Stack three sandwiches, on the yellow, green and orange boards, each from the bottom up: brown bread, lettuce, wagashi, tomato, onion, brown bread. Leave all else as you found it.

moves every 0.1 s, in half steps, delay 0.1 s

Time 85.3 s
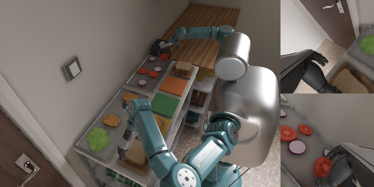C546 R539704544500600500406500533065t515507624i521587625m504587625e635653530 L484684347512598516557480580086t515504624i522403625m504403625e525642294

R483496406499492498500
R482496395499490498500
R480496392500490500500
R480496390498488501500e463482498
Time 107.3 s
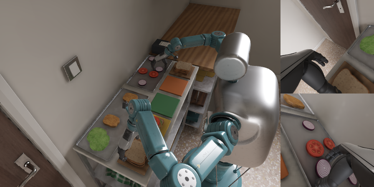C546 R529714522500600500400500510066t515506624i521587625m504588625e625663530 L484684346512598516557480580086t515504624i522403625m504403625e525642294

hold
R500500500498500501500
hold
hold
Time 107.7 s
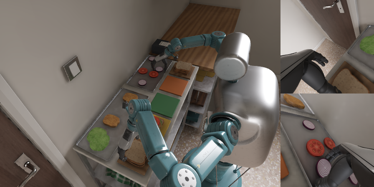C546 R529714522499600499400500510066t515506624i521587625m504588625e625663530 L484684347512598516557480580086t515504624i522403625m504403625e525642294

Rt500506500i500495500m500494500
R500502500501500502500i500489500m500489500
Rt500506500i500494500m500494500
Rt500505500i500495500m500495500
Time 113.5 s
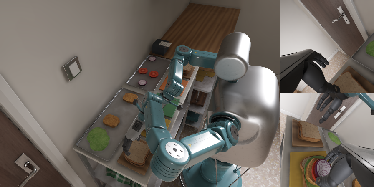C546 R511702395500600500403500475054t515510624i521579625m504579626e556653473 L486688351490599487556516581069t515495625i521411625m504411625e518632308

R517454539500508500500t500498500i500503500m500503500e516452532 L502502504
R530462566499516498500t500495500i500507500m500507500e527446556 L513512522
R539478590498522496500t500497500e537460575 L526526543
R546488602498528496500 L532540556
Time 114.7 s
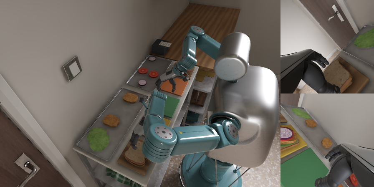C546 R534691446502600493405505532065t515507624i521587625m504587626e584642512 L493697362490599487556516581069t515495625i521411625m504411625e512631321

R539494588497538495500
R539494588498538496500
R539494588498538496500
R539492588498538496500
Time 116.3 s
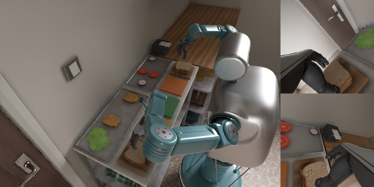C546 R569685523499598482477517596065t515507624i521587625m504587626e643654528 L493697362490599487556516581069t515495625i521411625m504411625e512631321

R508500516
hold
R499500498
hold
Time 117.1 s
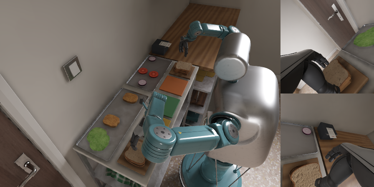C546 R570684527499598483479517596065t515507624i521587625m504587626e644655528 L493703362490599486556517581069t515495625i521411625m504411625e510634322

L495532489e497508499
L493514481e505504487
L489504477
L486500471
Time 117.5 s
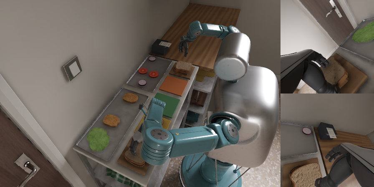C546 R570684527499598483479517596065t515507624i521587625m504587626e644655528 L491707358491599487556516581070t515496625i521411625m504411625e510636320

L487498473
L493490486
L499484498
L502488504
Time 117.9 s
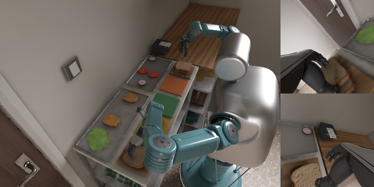C546 R570684527499598483479517596065t515507624i521587625m504587626e644655528 L489705355491599487556516581070t515496625i521411625m504411625e512636315

hold
hold
L500500500
hold
L497498495505498496500t500495500i500506500m500506500
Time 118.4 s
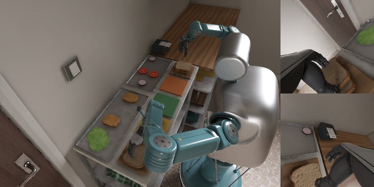C546 R570684527499598483479517596065t515507624i521587625m504587626e644655528 L490705355490599487556517581070t515496625i521411625m504411625e512636316

L491494486515496490500t500490500i500511500m500511500
R500500500 L488492475524494486500t500489500i500512500m500512500
L486492467528494484500t500489500i500512500m500512500
L484492459528494484500t500490500i500511500m500511500
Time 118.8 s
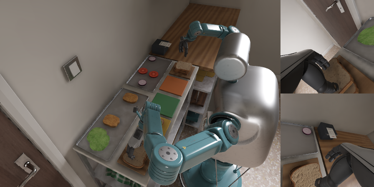C546 R570684527499598483479517596065t515507624i521587625m504587626e644655528 L488704352498600498554502584049t515487625i521422625m504422626e515638308

L481490456528494484500t500490500i500505500m500506500
L482494453528494484500t500501500m500501500
L483498452528494484500t500494499i500506499m500504499
L483502457526494485500t500498500i500502500m500502500
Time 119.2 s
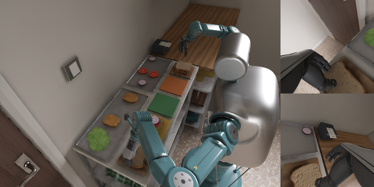C546 R570684527499598483479517596065t515507624i521587625m504587626e644655528 L484702343511597522549476584034t515479625i521431625m504430625e527649290

L485510465526494485500t500494499i500503499m500502499
L488518475526494485500t501486497i500508498m500505499
L490524480525494483500t500499500i500499500m500499500
L492518488521494488500i500497501m500499501
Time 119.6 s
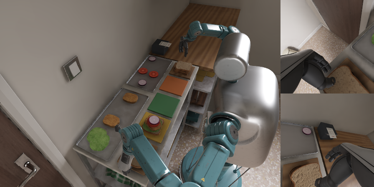C546 R570684527499598483479517596065t515507624i521587625m504587626e644655528 L482705337521589540541455579018t516468623i521437624m504434625e533656285

L496510495
Lm500499500
L500500500500500500500
hold
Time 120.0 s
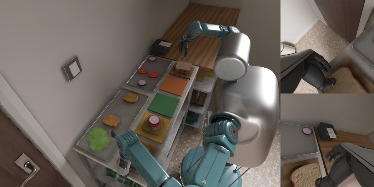C546 R570684527499598483479517596065t515507624i521587625m504587626e644655528 L482706337522587545539450578027t515474624i521432625m504432625e533657284

L501502502
L506510508498502501500
L510518515
L506518513
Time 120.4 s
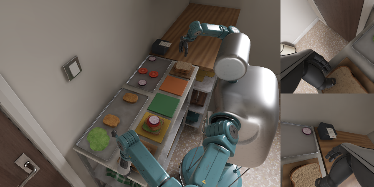C546 R570684527499598483479517596065t515507624i521587625m504587626e644655528 L483708339522587544539451578027t515474624i521432625m504432625e533657284

L502512504
L500506500
hold
hold
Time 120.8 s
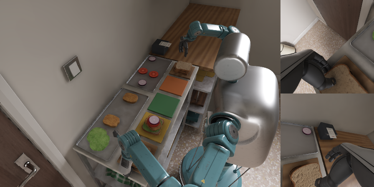C546 R570684527499598483479517596065t515507624i521587625m504587626e644655528 L483710339522587544539451578028t515474624i521432625m504432625e533657285

hold
L501502502509500496500t500494500i500505500m500505500
L501502502520500490500t500489500i500511500m500511500
L501504502526500485500t500498500i500503500m500501500
L502504504528500484500t500494499i500504499m500502500
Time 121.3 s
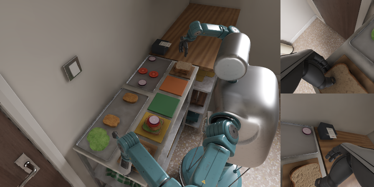C546 R570684527499598483479517596065t515507624i521587625m504587626e644655528 L483710340526582551537442573016t515469625i521438626m504438626e534659283

L502504504527500487500t501490497i500506498m500503499
L501502502522500491500t501487497i500508498
L501498502509500496500
L502494504496500502500
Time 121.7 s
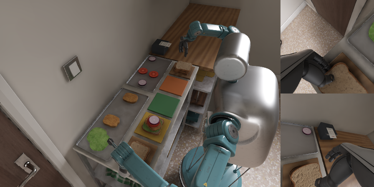C546 R570684527499598483479517596065t515507624i521587625m504587626e644655528 L484710341533569564531428562006t516462623i521442624m504440625e536660282

L503492505493500504500m500503499
L502492504495500503500i499504499
L503486505
L504478507t501494498
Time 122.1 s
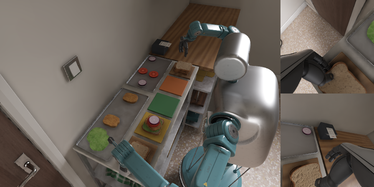C546 R570684527499598483479517596065t515507624i521587625m504587626e644655528 L484708341531572562533431564004t515461623i521443624m504441625e535659283

L506466513i500504499
L509456518m500502499
L513444527
L516436532
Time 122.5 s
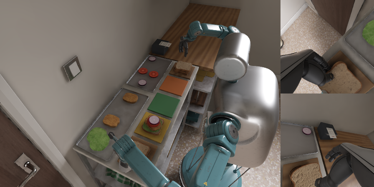C546 R570684527499598483479517596065t515507624i521587625m504587626e644655528 L486701344531572561533431565004t516461623i521443625m504441624e534657284

L518430536m500502500
L517428534502500499500
L514430529
L511440523t500494498
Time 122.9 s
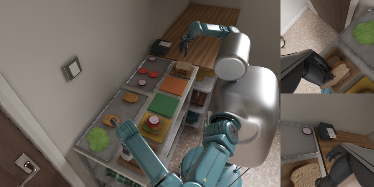C546 R570684527499598483479517596065t515507624i521587625m504587626e644655528 L489686351531572562533431564003t516461623i521444625m504442625e530651287

L509464514
Li500504498
L500498500
Li500504499
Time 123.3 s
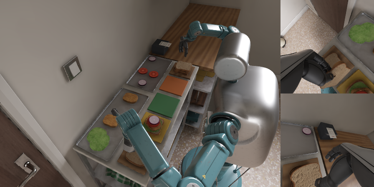C546 R570684527499598483479517596065t515507624i521587625m504587626e644655528 L491680354531572562533431564003t515461623i521444624m504442625e529650288

hold
hold
Lt501493498m500502499
hold
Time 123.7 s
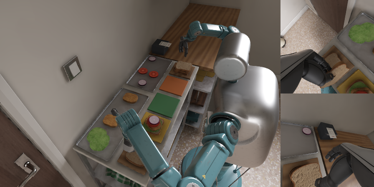C546 R570684527499598483479517596065t515507624i521587625m504587626e644655528 L490680354531572562533431564003t515461623i521444625m504442625e529649288

hold
hold
hold
Li499505498
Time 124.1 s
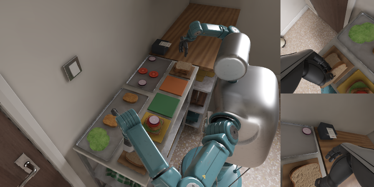C546 R570684527499598483479517596065t515507624i521587625m504587626e644655528 L490680354531572562533431564002t515460623i521444625m504442624e529649288

hold
hold
hold
hold
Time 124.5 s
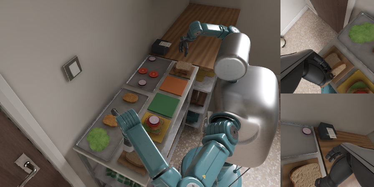C546 R570684527499598483479517596065t515507624i521587625m504587626e644655528 L490680354531572562533431564002t515460623i520444624m504442624e529649288

hold
hold
hold
hold
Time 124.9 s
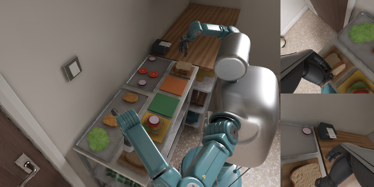C546 R570684527499598483479517596065t515507624i521587625m504587626e644655528 L490680354531572562533431564002t515460623i520444624m504442624e529649288

R499506485507512496500t500498500i500502500m500502500 L509496518
R499512471515524495500i500503500e466484503 L519492540498500501500e491478513
R498514468520528495500t500498500e455478504 L528490558496500502500e485466520
R497512470519530497500 L535486567496500502500
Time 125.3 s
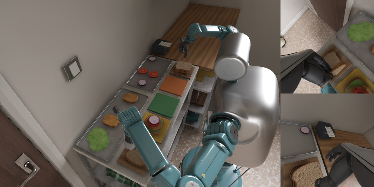C546 R570686524500599490490510599068t515506624i521589625m504588626e639652529 L493679359531573561533431565002t515460623i520444624m504442624e528646291

R496512473519530497500t500499500 L540484576496500502500
R497514475521530497500e451422486 L543484584495500503500
R499512476521530497500e447414479 L544482585495498503500
R501514475518530496500e439430476 L544482585495498503500
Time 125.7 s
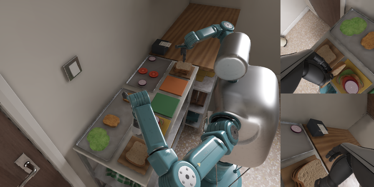C546 R569689519501600505511495599069t515505624i521589625m504589626e628639527 L501676375529576558534435568002t515460623i520444624m504443624e522636300

R501522475516526497500e436454478 L544482585495500503500
R499526476514522497500e439472481 L544482585495500503500e482442573
R499518485508512498500e461486488 L540488578496500502500e487450573
L536498569496500502500e489462568
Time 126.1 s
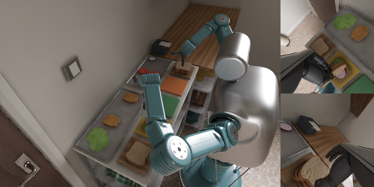C546 R570693514505599516528484595069t515505624i521589625m504589626e616632523 L510672393527579555535438571002t515460623i520444624m504443624e518624316

L524516549e490482547
L513532527
R499500498500500500500 L503546505
L496552493500500500500
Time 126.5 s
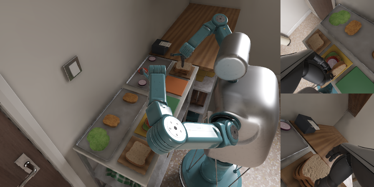C546 R570693514505599516528483594069t515505624i521589625m504589626e616632523 L515677402527580554536440571002t515460623i520444624m504443624e516623322

L487548473
L479540457
L475538448
L475542450
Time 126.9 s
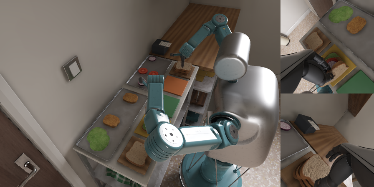C546 R570693514505599516528483594069t515505624i521589625m504589626e616632523 L512686396527580554535440571002t515460623i520444624m504443624e515630315

L479548457e507532459
L482552464e505530469
L488550475e501526479
L491542482e500520487
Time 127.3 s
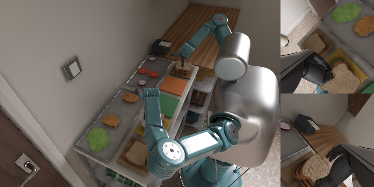C546 R570693514505599516528483594069t515505624i521589625m504589626e616632523 L508695388527580554535440571002t515460623i520444624m504443624e516635309

L496524491
hold
hold
hold
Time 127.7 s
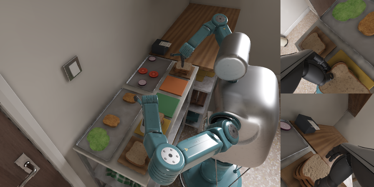C546 R570693514505599516528483594069t515505624i521589625m504589626e616632523 L507701385527580554535440571002t515460623i520444624m504443624e516638307

R502532504e492500497 L500500500t501495498i500503499m500501500
R503558505e487506500 L499500498t500503500i501496500m500496500
R504554509e489510501 L498498496t500512501i501489501m500490501
R503532512 L497496495t500515501i500487501m500489501
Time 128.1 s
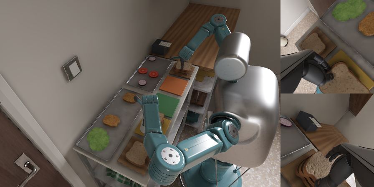C546 R570702515505599516528483594069t515505624i521589625m504589626e614633523 L507701385527580554535440572010t515464623i521440625m504439625e516638307

R508514521 L496492491i500490501
R512506530 L495486489
R514502533 L495478489i500499500
R513498531 L493468490
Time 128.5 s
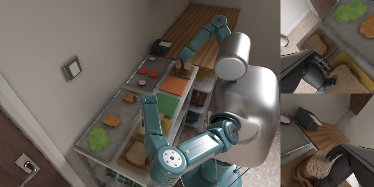C546 R572704520505599516528483595070t515504624i521589625m504589626e619636525 L506698383527580554535440572030t515476624i521431626m504431626e517638305

R507490519 L480456487499504503500
R502484504 L465450484499510503500
R498488496 L455462480500514504500
L454480478501516506500
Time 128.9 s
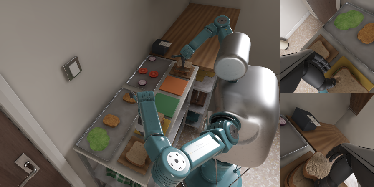C546 R573701522505599516528483594070t515504624i521589625m504589626e622636525 L499689380528580552541441569030t515476624i521431625m504431626e519637303

L469494486500512504500
hold
hold
hold
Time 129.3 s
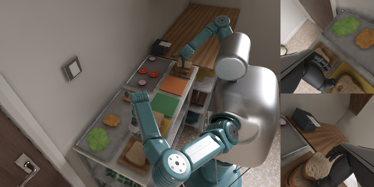C546 R573701522505599516528483594070t515504624i521589625m504589626e622636525 L495688378530581551546441567030t515476624i521431625m504431626e519638303

hold
R502496508485502505500t500504500i500497500m500497500 L476496492500510504500
R505490515471502510500t500510500i500491500m500492500 L453494481500522509500
R509488522464504513500t500513500i500488500m500488500 L444492476500532513500
R510488526464502513500t500502500i500499500m500499500e576548510 L447492479500536513500e505502493
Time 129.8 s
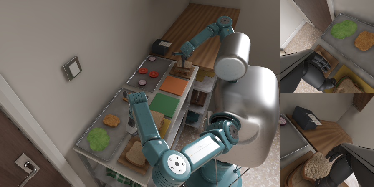C546 R574700524501600503530497595059t515510624i521584625m504584626e633640527 L489687375531582547554443562030t515476624i521431625m504431626e519639302

R512490530464502513500t501508500i500496500m500498500e572550505 L450494480500536513500
R515492535464504513500t500501500m500497500e561550501 L454494483499536516500
R515492535464504513500t500504500i500495500e553546499 L457494481499536516500
R517496534464502513500i500498500m500499500 L458494483500536513500
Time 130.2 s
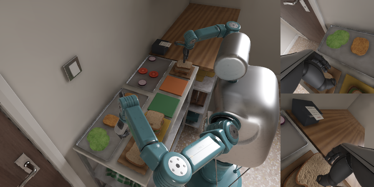C546 R576698529491597476531525592047t515516624i521578625m504579626e646650527 L479686371534586538574450545030t515476624i521431625m504431626e520640301

R516500532466502512500t501513498i499492499m500496499 L456494483500536513500
R514504529466504512500t500501500i500498500m500498500 L455494482501536515500
R509514522464504513500t500505499i500495499m500496499 L455494480501536515500
R506524517464504513500t499495501i500502500m501500500 L452492479500536513500
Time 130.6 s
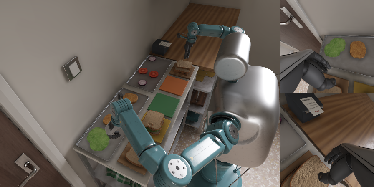C546 R579698535482586453530551581037t516522624i521573625m504575625e652656526 L470685366534589530588458523030t515476624i521431625m504431626e520642300

R505530515466502512500 L447492477498536514500
R503528512468502511500 L445494478500532513500
R503516505478502506500m500501500 L463496484500520509500
R501506502 L486498494
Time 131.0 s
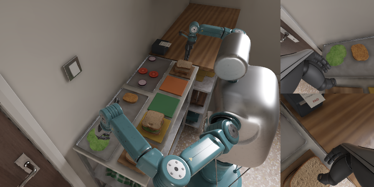C546 R579703536474570434526571566041t515519624i521575625m505575625e654659526 L459683362532592521594467502030t515476624i521431625m504431626e519643301

hold
hold
hold
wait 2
L502500499
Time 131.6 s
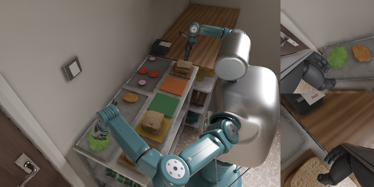C546 R579703537474570433526572565042t515519624i521575625m505576625e654659526 L459683361532593521595467500030t515476624i521431625m504431626e519642301

hold
hold
hold
R501510497
R501520493500498500500
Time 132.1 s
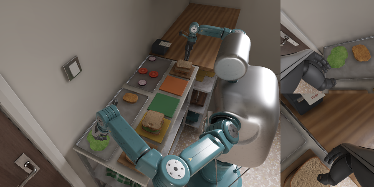C546 R579704536474570433526572565042t515519624i521575625m505576625e654659526 L459683361532593521595467501030t515476624i521431625m504431626e519643301

R499518489
R495508485
R493502481
R491502478
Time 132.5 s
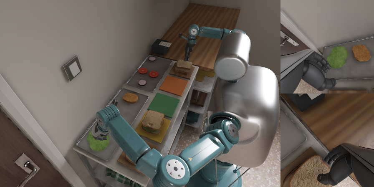C546 R579706533475570433525572565042t515519624i521575625m505576625e654659526 L459683361532593521595467501030t515476624i521431625m504431626e519643301

R491500478
R491500478
hold
R497500495
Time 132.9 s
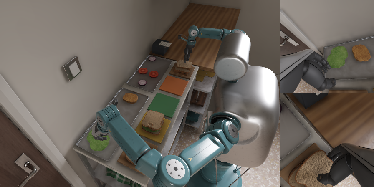C546 R577706529475570433525572565042t515519624i521575625m505576625e654659526 L459683361532593521595467501030t515476624i521431625m504431626e519643301

hold
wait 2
R501498502t500506500i500496500m500495500 L501500502500514504500
R502496504t500512500i500490500m500489500 L501498502499530512500
R501496506t500512500i500489500m500488500 L501498502500538513500
